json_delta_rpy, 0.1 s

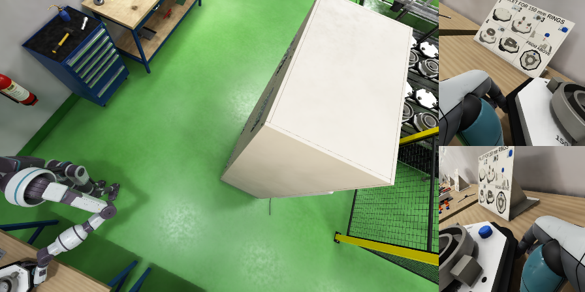R 817 -62 69, -41 65 -64, 88 47 -8, 44, tips 10 14 152, 20 104 155, 8 54 93. L 674 181 71, 41 -65 -64, -81 -58 8, 45, tips 10 -14 152, 20 -104 155, 8 -54 93. Base. Camera -66 1222 1769, -32 3 -95, -21 97 11

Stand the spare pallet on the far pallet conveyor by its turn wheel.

{"right": {"position": {"x": 0.3, "y": -0.6, "z": 3.0}, "grip": 0.36}, "left": {"position": {"x": -0.4, "y": 0.5, "z": 3.0}, "grip": 0.35, "thumb": {"thumb_x": -8.7, "thumb_y": -0.9, "thumb_z": 0.2}, "index": {"index_x": -2.0, "index_y": -2.0, "index_z": 0.1}}}
